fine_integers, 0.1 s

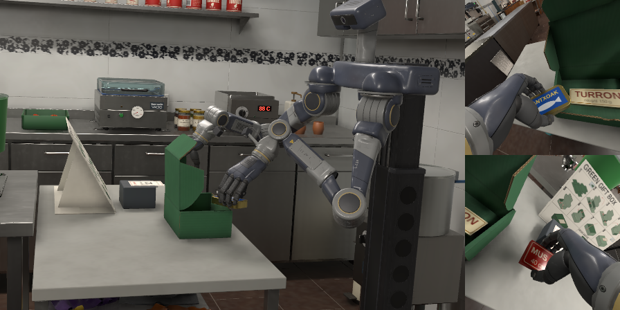R 549 -249 107, 0 0 -100, 100 9 0, 54, tips 16 11 124, 21 80 125, 4 80 126, -13 80 121, -27 77 109. L 483 125 121, 17 -22 -96, -86 -51 -3, 53, tips 15 -12 125, 21 -80 126, 4 -80 125, -13 -79 121, -28 -76 109. Base. Camera 983 1915 544, -26 -95 -16, -96 26 5
54925,-24913,10746,-21163,-23150,24,5388,1583,1121,12448,2077,7988,12529,421,8028,12569,-1326,8031,12132,-2699,7658,10917,48323,12548,12097,26155,-14890,3867,5284,1532,-1200,12463,2068,-7999,12559,372,-7969,12525,-1277,-7932,12124,-2772,-7617,10942,0,0,0

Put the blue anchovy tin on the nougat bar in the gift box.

54923,-24923,10738,-21186,-23131,32,3887,1582,3135,12153,2061,6863,12408,382,7378,12447,-1329,7746,12089,-2704,7641,10917,48533,6872,12205,24376,-17242,3514,3831,1586,-3176,12171,2060,-6908,12431,391,-7320,12414,-1265,-7752,12124,-2765,-7603,10942,12,-7,-2
